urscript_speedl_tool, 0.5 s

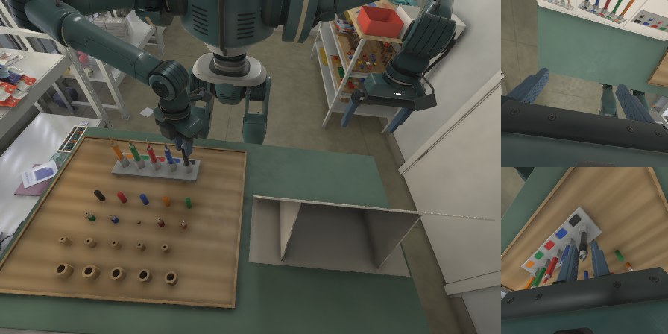R -137 496 417, 0 100 1, 85 1 -53, 21. L 327 377 429, 0 100 0, -100 0 6, 110. Base. Camera 1420, 7 80 59, 100 -9 0

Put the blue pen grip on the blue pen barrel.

speedl(in_tool([-0.023, -0.005, -0.089, 0.00, 0.01, -1.61]), a=5) # right
rq_move(181) # right
speedl(in_tool([0.000, 0.000, 0.000, 0.00, 0.00, 0.00]), a=5) # left
rq_move(0) # left
set_base([0.000, 0.000, 0.000])
